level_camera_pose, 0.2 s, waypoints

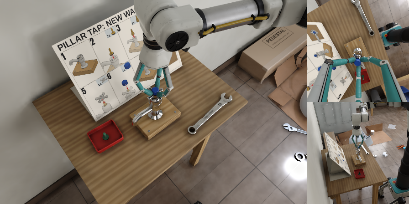R 4 620 431, 0 100 0, -28 0 -96, 16, tips 0 -15 199, 12 6 199, -12 10 199. Base. Camera 1633, 0 85 53, 100 0 0
R501655358500600500472500404016t500500500i500500500m500500500 B500500500

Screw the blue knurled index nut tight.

R501655358500600500421500439002t500509497i488493495m513488494
